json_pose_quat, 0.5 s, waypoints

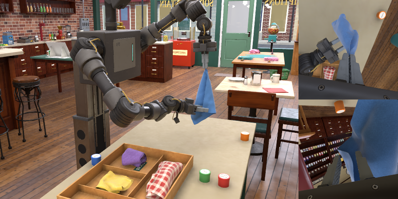R 561 84 201, 69 70 -20, -71 70 0, 31. L 545 118 420, 8 -4 -100, 99 9 8, 2. Base. Camera 1000 -1350 657, -45 85 -26, 88 47 0
{"right": {"position": [0.561, 0.084, 0.201], "rotation": [0.583, -0.296, 0.716, 0.245], "gripper": 0.031}, "left": {"position": [0.545, 0.118, 0.420], "rotation": [0.043, 0.673, 0.738, 0.013], "gripper": 0.002}, "base": [0.000, 0.000, 0.000]}

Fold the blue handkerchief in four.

{"right": {"position": [0.561, 0.084, 0.200], "gripper": 0.000}, "left": {"gripper": 0.000}}
